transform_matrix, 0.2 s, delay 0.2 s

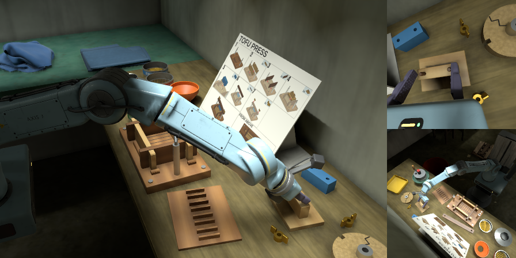R 792 -363 71, 71 -11 -69, -15 -99 1, 72. Camera 310 -851 669, 32 78 -54, 92 -38 0
matrix: 0.685 -0.151 0.713 0.792 -0.101 -0.988 -0.113 -0.363 0.722 0.006 -0.692 0.071; gripper: 0.072

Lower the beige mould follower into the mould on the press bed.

matrix: 0.685 -0.151 0.713 0.792 -0.102 -0.988 -0.112 -0.363 0.721 0.004 -0.692 0.070; gripper: 0.032
